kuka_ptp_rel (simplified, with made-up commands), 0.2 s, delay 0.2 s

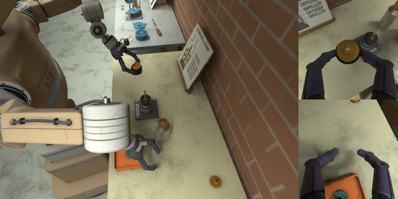R joints 111 29 -145 128 -67 -48 -50, 410 -376 752, 55 -32 -77, -51 -86 -1, 42, tips 0 -30 146, 0 29 146. L joints 98 22 -90 117 -64 -30 -129, 451 33 873, 52 -42 -75, -62 -78 0, 46, tips 0 31 145, 0 -32 146. Torso joints 380. Base. Camera 330 -599 1443, 17 59 -79, 95 -31 -3

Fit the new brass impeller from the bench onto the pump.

R: PTP_REL {A1 -2.49, A2 10.81, A3 3.20, A4 -8.64, A5 15.68, A6 8.04, A7 -30.38}
R: GRIP(42.1)
L: PTP_REL {A1 -0.02, A2 0.02, A3 0.08, A4 -0.06, A5 -0.03, A6 0.06, A7 -0.07}
L: GRIP(31.5)
